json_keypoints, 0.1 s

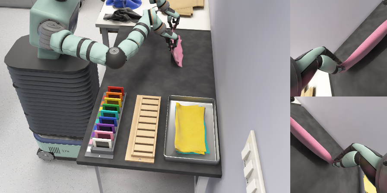R 637 -63 99, 5 -1 -100, 100 -3 5, 0, tips 12 33 106, 15 45 106, 6 38 53. L 644 132 98, 5 -1 -100, -100 3 -5, 0, tips 13 -31 105, 15 -43 105, 6 -37 53. Base. Camera 621 -1311 973, -7 71 -70, 100 9 0
{"right": {"points": [630.5, -62.5, 219.2, 627.0, -63.0, 98.9, 646.9, -63.6, 100.0], "thumb": [12.4, 33.2, 105.9], "index": [14.7, 44.7, 105.9], "middle": [5.6, 37.6, 53.1]}, "left": {"points": [637.2, 132.8, 218.3, 633.6, 132.4, 97.9, 653.6, 131.8, 99.0], "thumb": [13.0, -31.0, 104.8], "index": [15.0, -42.6, 105.3], "middle": [5.6, -37.5, 53.0]}, "base": [0.0, 0.0, 0.000]}

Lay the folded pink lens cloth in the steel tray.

{"right": {"points": [637.4, -66.8, 237.5, 633.7, -67.3, 117.2, 653.7, -67.7, 118.2], "thumb": [14.2, 48.3, 100.1], "index": [16.0, 33.6, 101.3], "middle": [5.6, 37.1, 53.2]}, "left": {"points": [642.0, 128.4, 237.5, 638.1, 127.9, 117.2, 658.6, 127.5, 118.2], "thumb": [13.6, -42.9, 100.9], "index": [16.1, -32.4, 101.1], "middle": [5.6, -36.7, 53.5]}}
